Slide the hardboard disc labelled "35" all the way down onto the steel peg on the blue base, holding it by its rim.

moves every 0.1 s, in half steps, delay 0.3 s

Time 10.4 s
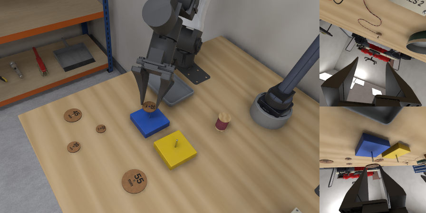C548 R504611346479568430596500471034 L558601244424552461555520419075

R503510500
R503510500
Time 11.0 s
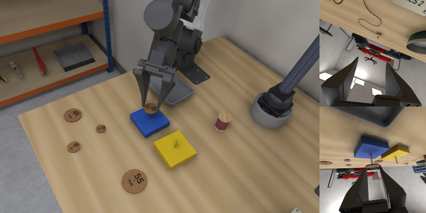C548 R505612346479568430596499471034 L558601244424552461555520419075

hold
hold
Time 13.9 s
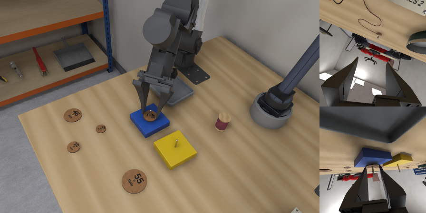C548 R505620346479569430596499471034 L558601244424552461555520419075

R502512506
hold
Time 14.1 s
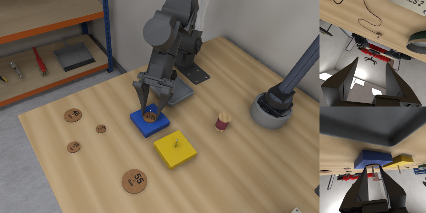C548 R505621345479568430596499471034 L558601244424552461555520419075

hold
R501504502500500500500
R499496498498500501516
R499494498
hold
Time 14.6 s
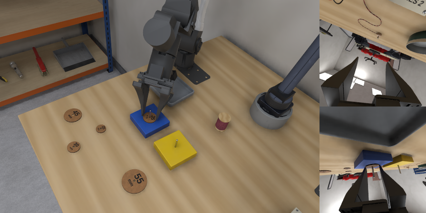C548 R505621345479568430596499471034 L558601244424552461555520419075

hold
R499494496
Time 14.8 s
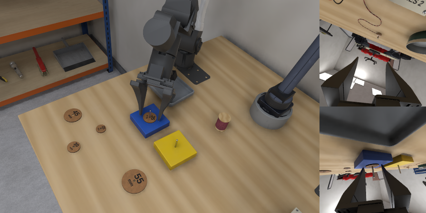C548 R505620346479568430596499471050 L558601244424552461555520419075

R498486497
R496474498
R497456500
R497442502
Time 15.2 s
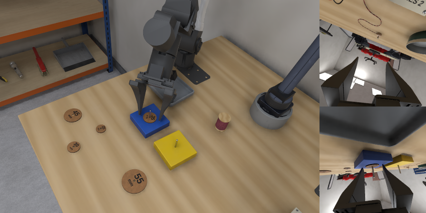C548 R505620345479568430596499471050 L558601244424552461555520419075

R500432513
R503430523
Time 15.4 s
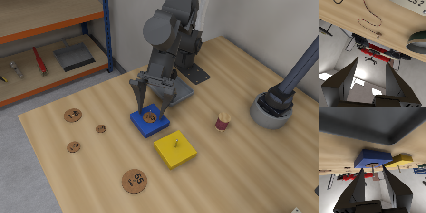C548 R505618346479568430596499471050 L558601244424552461555520419075

R508438530
R510450530
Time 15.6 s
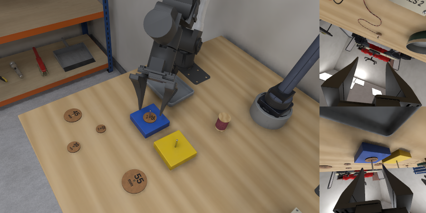C548 R505613346479568430596500471050 L558601244424552461555520419075

R511464527
R509472521
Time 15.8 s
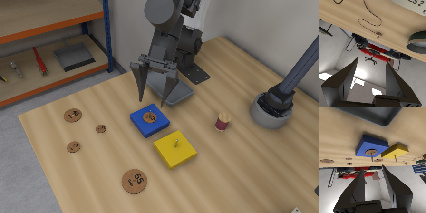C548 R505607349479568430596500471050 L558601244424552461555520419075

R506482511498498501500
hold
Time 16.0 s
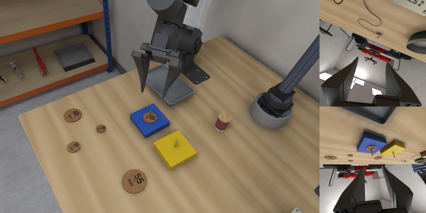C548 R506603353479568430596500471050 L558601244424552461555520419075

hold
R499492498
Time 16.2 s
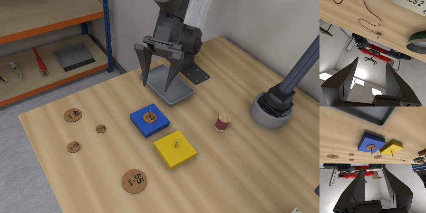C548 R507602354479568430596500471050 L558601244424552461555520419075

hold
hold
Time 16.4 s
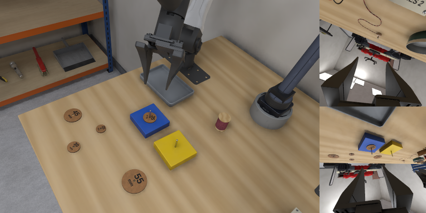C548 R507601354479568430596500471050 L558601244424552461555520419075

hold
hold
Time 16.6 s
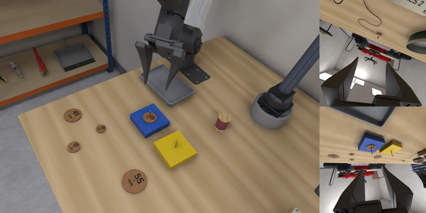C548 R507601354479568430596500471050 L558601244424552461555520419075

hold
hold
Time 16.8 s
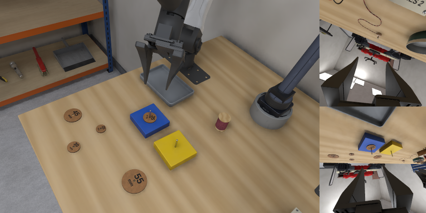C548 R507601354479568430596500471050 L558601244424552461555520419075

hold
hold
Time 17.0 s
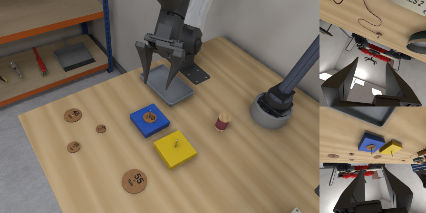C548 R507601354479568430596500471050 L558601244424552461555520419075

done
